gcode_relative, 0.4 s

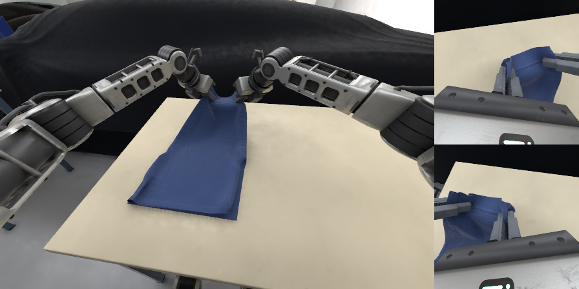R 665 -22 308, 57 36 -74, 47 -88 -7, 8. L 669 86 308, 54 -40 -74, -53 -85 7, 7. Base. Head 6 43. Camera 122 8 574, 73 7 -68, 10 -100 0

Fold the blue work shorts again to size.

T1 G91 G1 X-39.9 Y1.3 Z46.8 A0.0 B0.0 C0.0 S6.3
T2 G91 G1 X-40.3 Y1.0 Z46.8 A0.0 B0.0 C0.0 S5.8
